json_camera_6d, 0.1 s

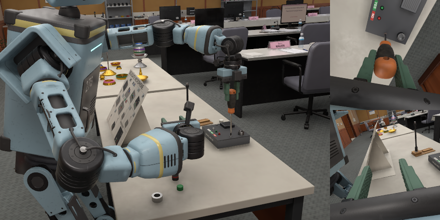R 25 35 1080, -23 -26 94, 97 -11 20, 50. L 270 -52 1320, 5 95 30, 93 -15 34, 32. Base. Camera 608, -4 -94 -33
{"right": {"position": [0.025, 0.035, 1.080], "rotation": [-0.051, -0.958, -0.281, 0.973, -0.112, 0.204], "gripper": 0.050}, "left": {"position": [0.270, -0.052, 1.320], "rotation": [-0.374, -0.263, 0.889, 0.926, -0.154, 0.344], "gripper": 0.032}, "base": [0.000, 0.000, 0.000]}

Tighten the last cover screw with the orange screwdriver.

{"right": {"position": [0.026, 0.035, 1.080], "rotation": [-0.051, -0.958, -0.281, 0.973, -0.112, 0.204], "gripper": 0.050}, "left": {"position": [0.271, -0.048, 1.322], "rotation": [0.122, -0.310, 0.943, 0.992, 0.002, -0.128], "gripper": 0.001}, "base": [0.000, 0.000, 0.000]}
